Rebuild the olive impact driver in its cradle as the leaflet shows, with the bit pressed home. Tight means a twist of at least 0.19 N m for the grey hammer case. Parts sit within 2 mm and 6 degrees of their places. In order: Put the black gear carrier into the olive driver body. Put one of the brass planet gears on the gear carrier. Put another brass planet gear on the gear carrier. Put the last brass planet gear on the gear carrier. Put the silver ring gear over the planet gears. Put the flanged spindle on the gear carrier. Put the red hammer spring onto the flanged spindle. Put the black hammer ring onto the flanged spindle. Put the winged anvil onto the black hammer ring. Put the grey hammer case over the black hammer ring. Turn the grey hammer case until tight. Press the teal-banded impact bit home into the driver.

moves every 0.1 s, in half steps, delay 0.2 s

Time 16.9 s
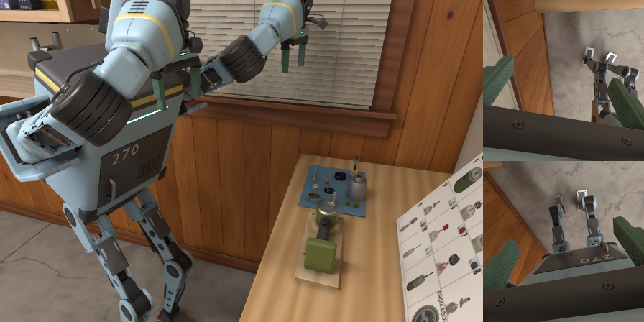C529 R462564444501600499444500417110e439546380 L544565527500600500444501417110e501546474

hold
B501499496
B503496486
B505491472
B507486458
B509483446
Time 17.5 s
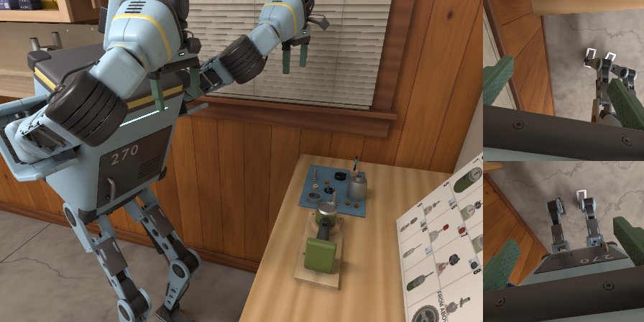C529 R461564441501600499442500419110e437546378 L545565523500600500442500419110e501546472

B511480437
B512478430
B512476426
B512476425
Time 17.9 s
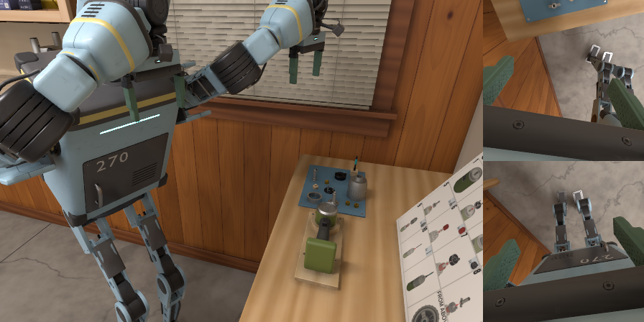C529 R452564423501600499429500429110e419546366 L548565489500600500429500430110e496546449

B512477427
B511478432
B510481439
B509484449
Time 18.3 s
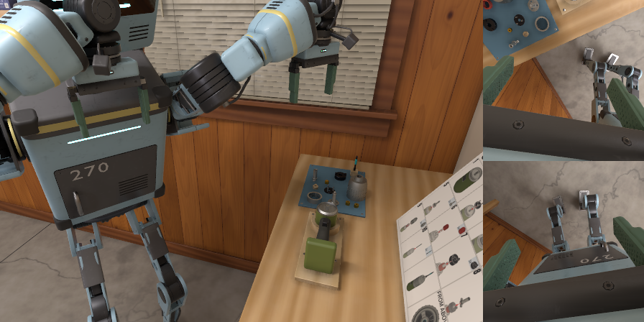C529 R435564401501600499415500447110e391546354 L543565445501600500415501447110e484546418

B507488461
B504492475
B502497489
hold
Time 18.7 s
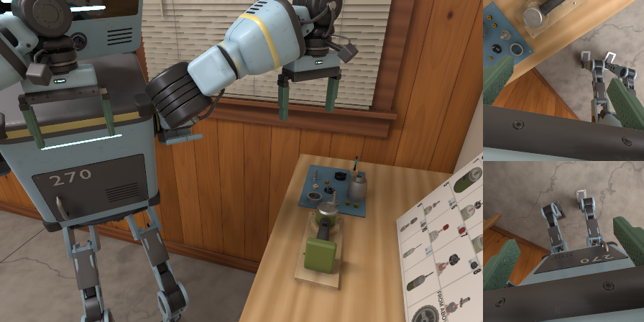C529 R421564390501600499409500459110e369546349 L535564418501600500409501459110e472546397

hold
hold
hold
hold
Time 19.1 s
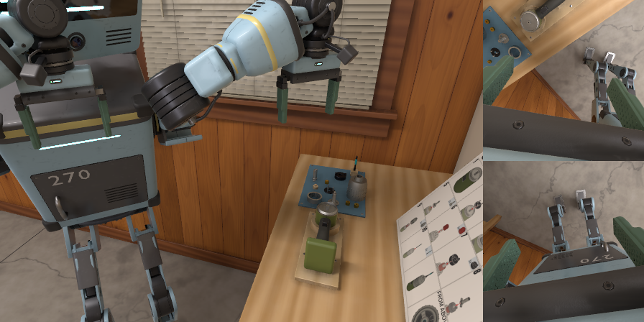C529 R421564390500600499408500460110e367546349 L535565417501600500408500460110e470546395

hold
hold
L506508508500500500497e498490504
L511520517500502500490e502488506
L520536533e505484509
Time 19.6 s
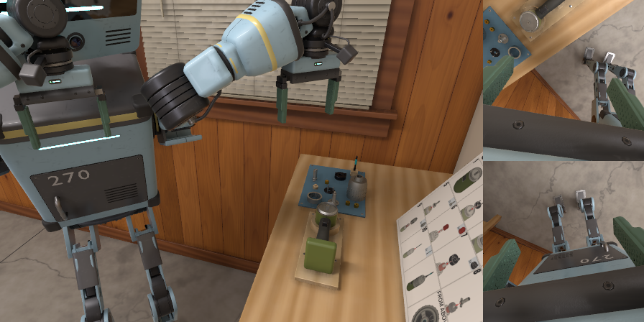C529 R421564390500600499408500460110e367546349 L534565417501600500408501460110e470546395

L530554548500504500489e519494507
L540570560500506500500e536506506
L548580570500506500489
L550584575500506500500
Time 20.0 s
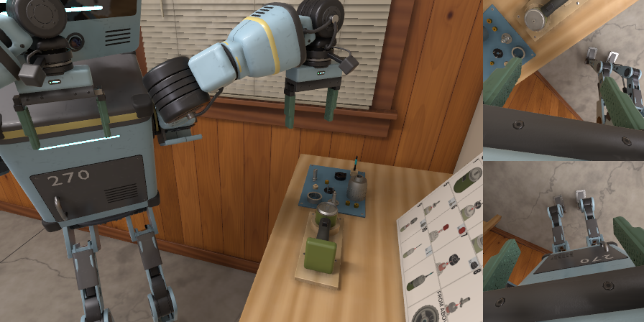C529 R421564390500600499408500460110e367546348 L539572423500600500408500462089e472543397

L549586577500508500489
L547586575500508500500
L550586575502506499489
L550586575502506499500e575524534
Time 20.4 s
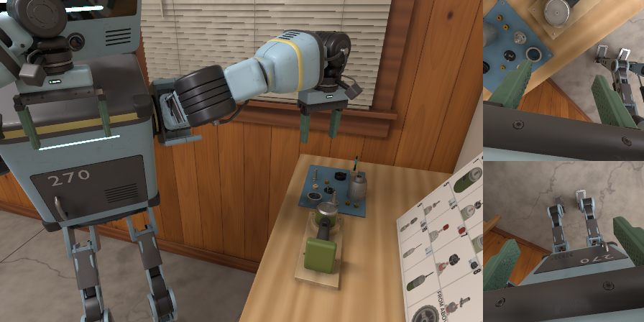C529 R421564390500600499408500460110e367546349 L549590439500600499406500467067e485548399

L550586575500506500490
L549584574500506500500
L549586574500506497492
L544594565500506497500
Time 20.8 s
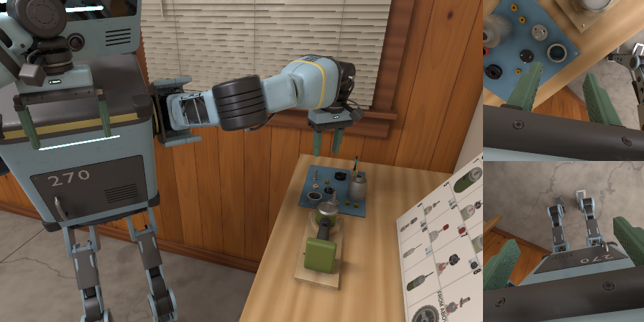C529 R421564390500600499408500460110e367546348 L560608455499600500404499471046e501553406

L535600554502506499500
L522594536
L514582520
L506560508
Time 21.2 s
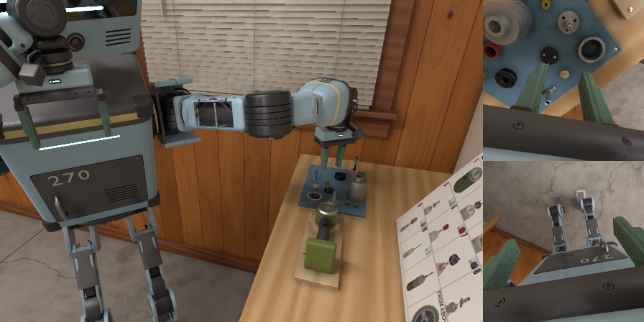C529 R421564390500600499408500460110e367546349 L569628469500600500403500476038e516563415

L501538502499500498497
L500518500499500498497
hold
hold
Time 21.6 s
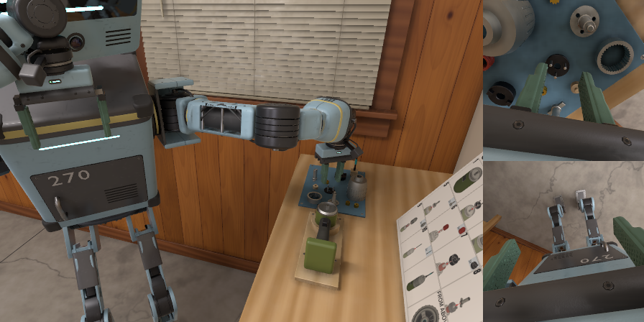C529 R421564390500600499408500460110e367546349 L571642472500600500403500476038e519570418

hold
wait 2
L503512503
L508526506
L508532509501502502500
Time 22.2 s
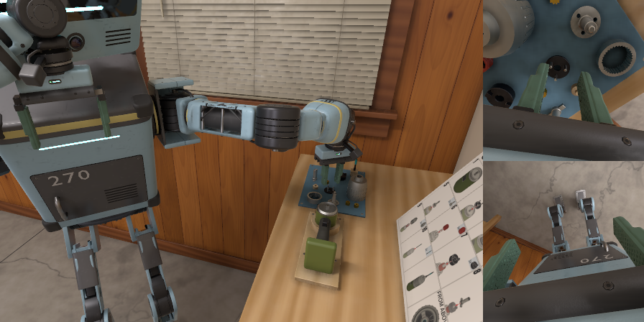C529 R421564390500600499408500460110e367546349 L571643472500600500403500476035e519570418

L507530505
L501518502500500500500
L500506500500500500479
L500500500500500500500
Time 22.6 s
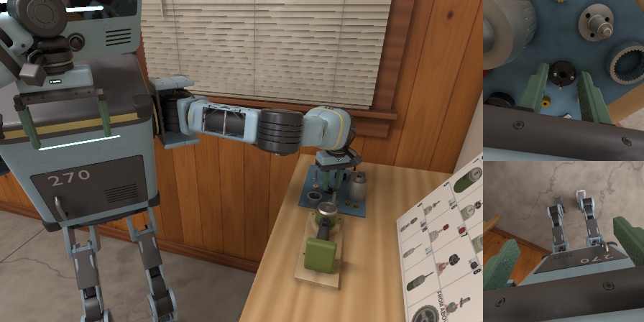C529 R421564390500600499408500460110e367546349 L573649473500600500403500477035e521574420

hold
hold
L500498500
L500488500
L499476498500500500490
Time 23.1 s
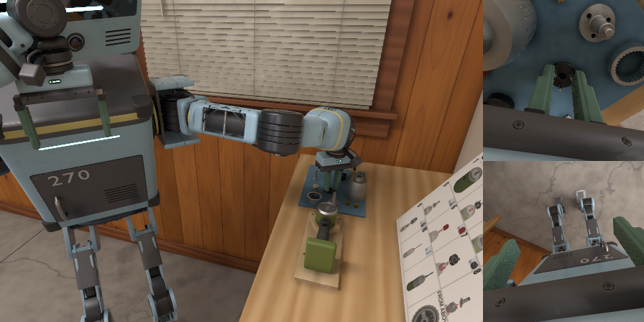C529 R421564390500600499408500460110e367546349 L573650473500600500403500477022e521574420

L495454488
L493438472
L482436442500502500500
L473446415e441462445
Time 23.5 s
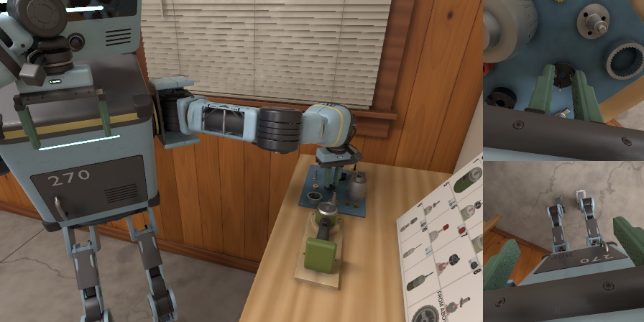C529 R421564390500600499408500460110e367546349 L572644472500600500403500477022e520572419

L466458398500502500500
L466468390500502500500
L464476389
L467478392498504501500
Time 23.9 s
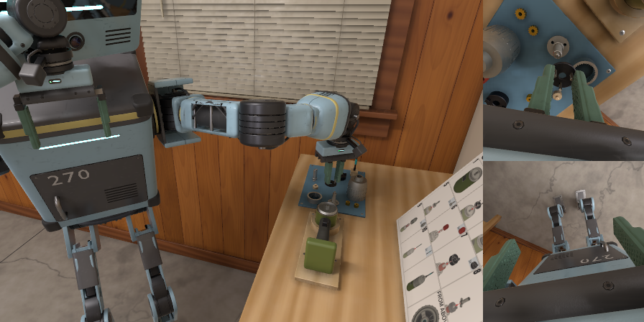C529 R421564390500600499408500460110e367546349 L567632456500600500402500478022e509564408

L470480405
L475484424
L486498452
L494512477
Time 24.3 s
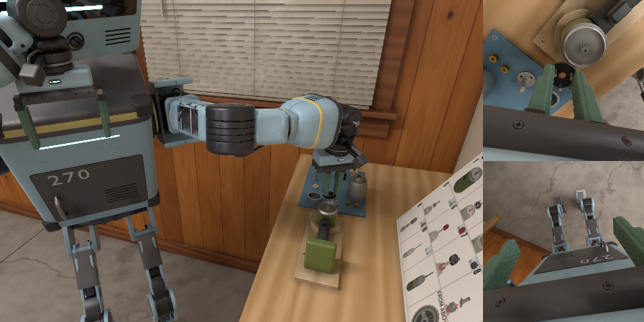C529 R421564390500600499408500460110e367546349 L560627433500600500402500480022e493563398

hold
L502504499
L500500500
hold
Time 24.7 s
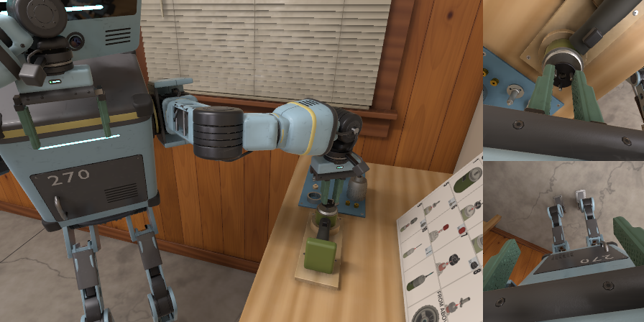C529 R421564390500600499408500460110e367546349 L558628427500600500402500480022e489564395

L500502500
L500504500503502500500
L500508500
L499510498500502500500
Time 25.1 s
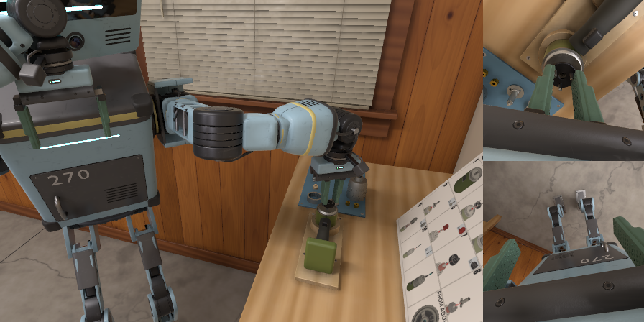C529 R421564390500600499408500460110e367546349 L558629426500600500402500480022e489564395

L499510498
L500510500
L500512500
L500512500
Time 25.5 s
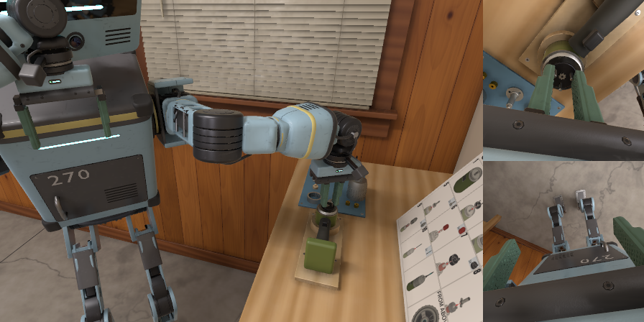C529 R421564390500600499408500460110e367546348 L557631426500600500402500482022e488565395

L500510500
hold
hold
L500500500
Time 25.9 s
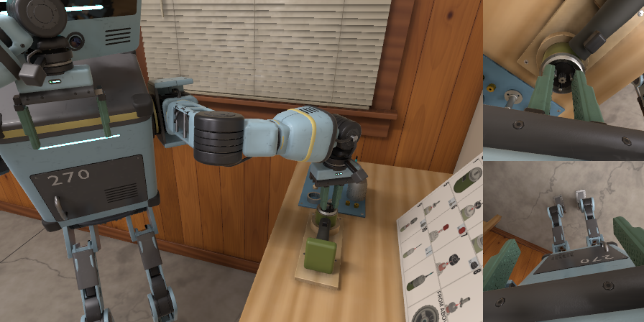C529 R421564390500600499408500460110e367546349 L558633426500600500402500482022e489566395

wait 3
L500500500500500500510
L500500500500500500508
hold
hold
L500496500
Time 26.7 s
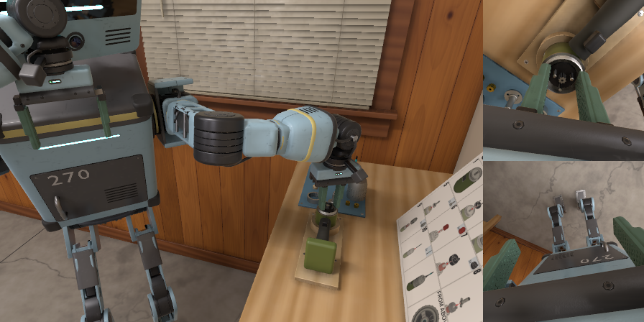C529 R421564390500600499408500460110e367546349 L557633426500600500402500481030e489566395

L500488500
L501478507
L506470523
L511476548500498500500
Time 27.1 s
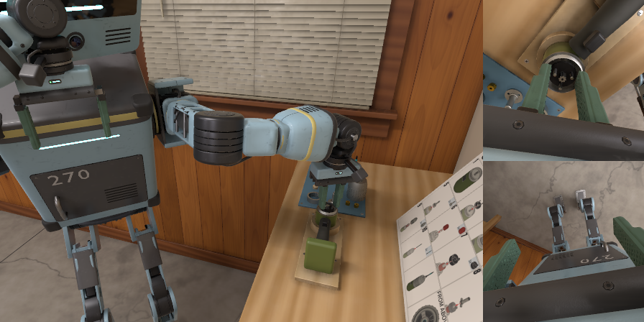C529 R421564390500600499408500460110e367546349 L558631426500600500402500481030e489566395

L520500580500496500500
L526524603500494500497
L528532612500494500500
L528532612500496500500
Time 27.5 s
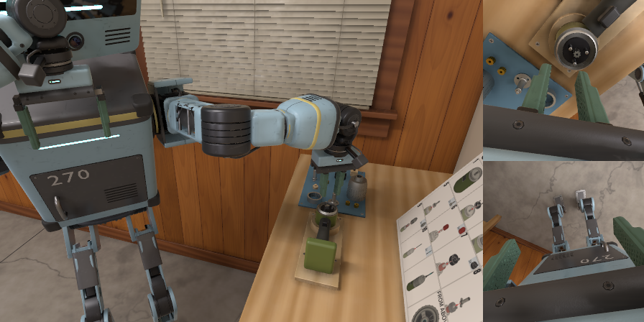C529 R421564390500600499408500460110e367546348 L560628436500600500402500480030e494563398

L528530612500496500500
L528532612502494499500e572514565
L527532610502494499500e568510571
L525528604500494500497e562514574
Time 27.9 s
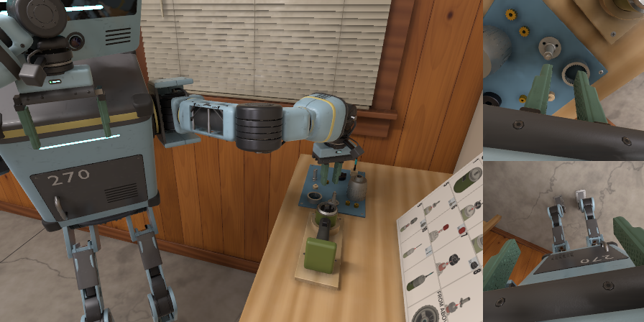C529 R421564390500600499408500460110e367546348 L566634460499600500403499477027e511567409

L522522591
L515524568502496499500
L508522535
L505520512
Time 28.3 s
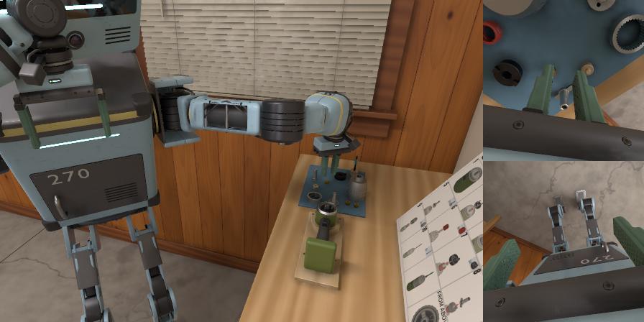C529 R421564390501600499408500460110e367546348 L571640480499600500404499473024e524569425

hold
L500504500
hold
hold
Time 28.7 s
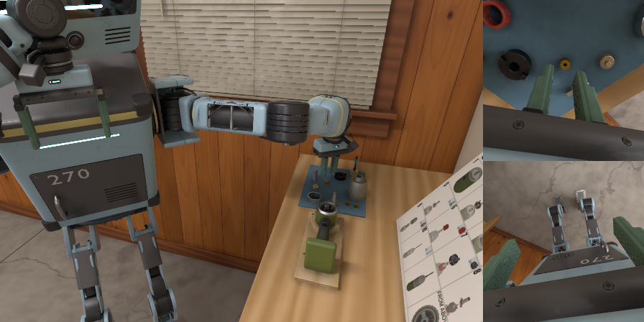C529 R421564390500600499408500460110e367546348 L573644487500600500404500472024e527572429

L500512500
L498524501
L498530501
L498528501
L500518500
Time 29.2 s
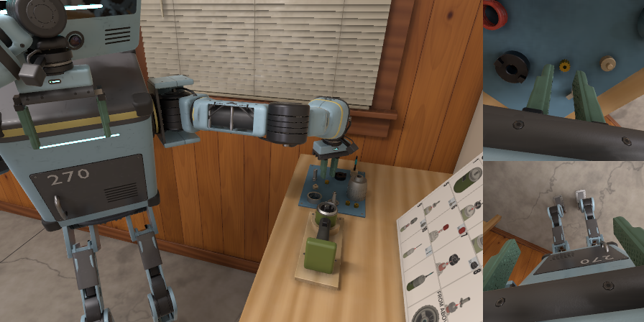C529 R421564390500600499408500460110e367546348 L573647487500600500404500472024e527573429

L500506500500500500482
hold
L500500500
hold
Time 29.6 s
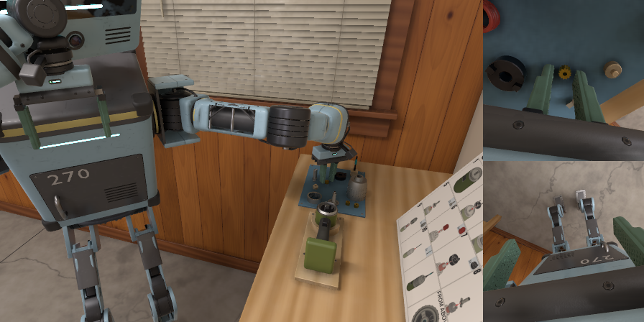C529 R421564390500600499408500460110e367546348 L573651487500600500404500472020e527575429

L499498498
L500488497
L499474493
L490462469498502501500
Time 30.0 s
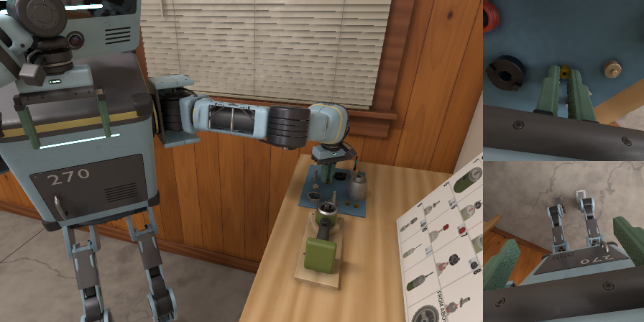C529 R421564390500600499408500460110e367546348 L573651487500600501404500472011e527575429

L482456442500504500500
L475456411500504500500
L470458392500504500500
L468460384500506500500
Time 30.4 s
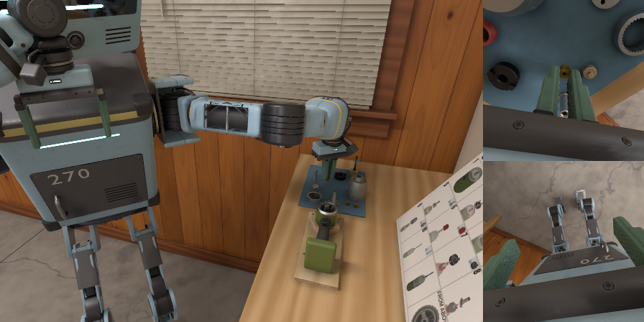C529 R421564390500600499408500460110e367546349 L570643479500600500404501473011e523571423

L466462382498506501500
L466462382500506503500
L467462386501506502500
L472466398500506500500
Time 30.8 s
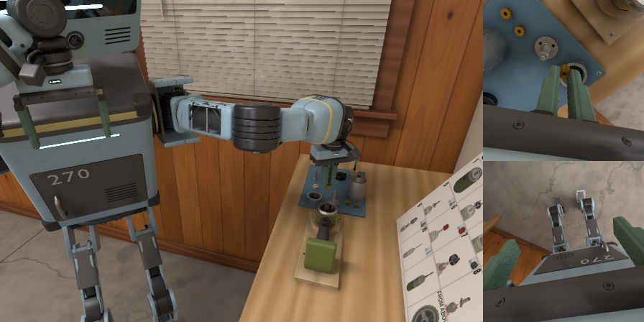C529 R421564390500600499408500460110e367546348 L563634454500600500403500477011e508566407

L476472416
L485492445498502501500
L493508472
L498512491
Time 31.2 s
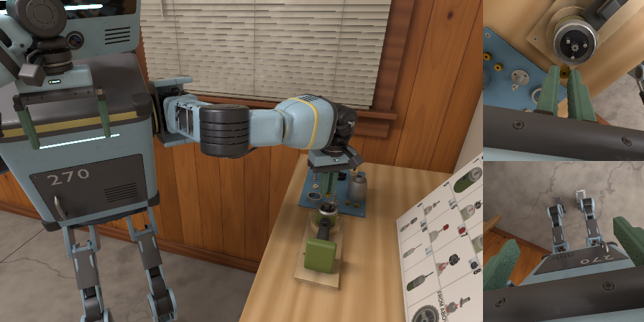C529 R421564390500600499408500460110e367546348 L558628435500600501402501480011e492563397

hold
L500500500
hold
hold
L500504500
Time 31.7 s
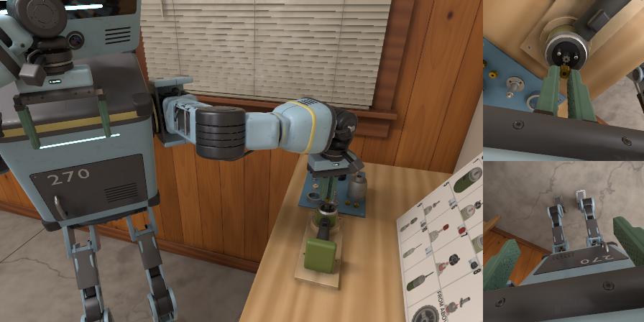C529 R421564390500600499408500460110e367546348 L556629431500600500402500481011e490564396

L498508501
L498510501
L500510500
L500512500
L500512500
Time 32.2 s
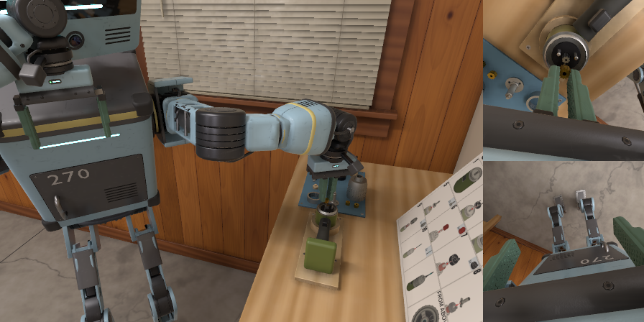C529 R421564390500600499408500460110e367546348 L556630431500600500402500481011e490564396

L500512500
L500510500
hold
hold
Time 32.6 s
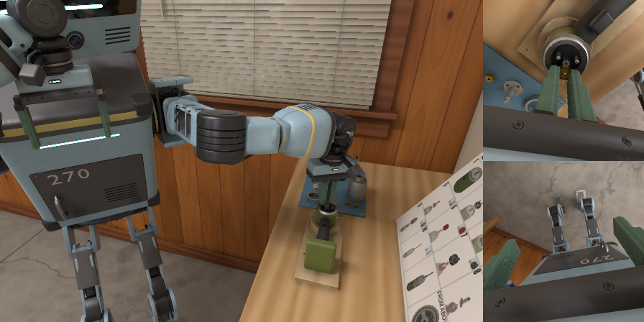C529 R421564390500600499408500460110e367546348 L556633431500600500402500481011e490566395

L501504502
hold
L501506502
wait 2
L501504502
L501502502500500500510
L501502502500500500506
hold
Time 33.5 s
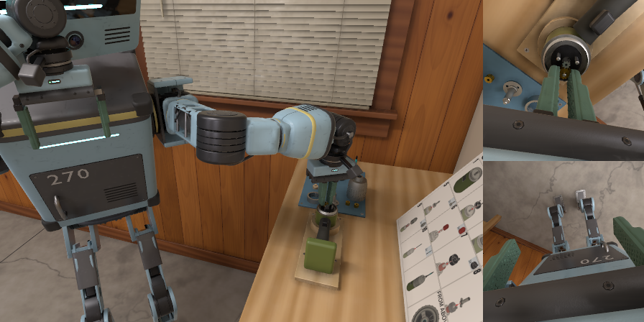C529 R421564390500600499408500460110e367546348 L556633431500600500402500481011e490566395

hold
L500498500
L500488500
L503476500
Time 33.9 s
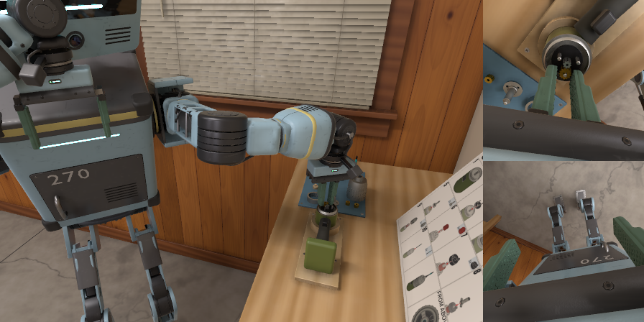C529 R421564390500600499408500460110e367546348 L557633432500600500402500481017e490566396

L516472510e515480511
L538478523500498500503e536486522
L563504541500494500500e564504535
L581534553500492500500e581524547
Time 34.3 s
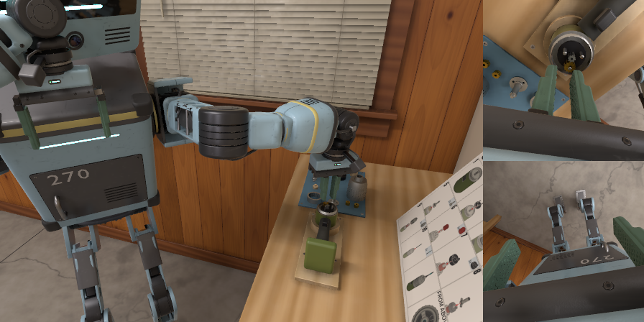C529 R421564390500600499408500460110e367546348 L558629432500600500402500481017e491564396

L590550558500492500500e593534561
L590550558500494500504
L579544551499494498500
L563538541500494497500
